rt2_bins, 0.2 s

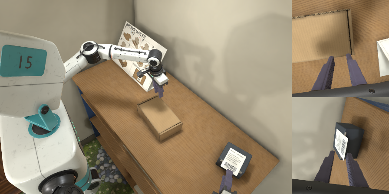R 634 -382 107, 78 52 -34, -32 -13 -94, 31. L 612 138 144, 14 1 -99, -4 100 0, 32. Base. Camera 180 -496 979, 32 58 -75, 87 -49 0

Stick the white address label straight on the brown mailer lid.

0 141 135 116 133 117 128 193 128 128 128 128 128 128 192 128 128 128
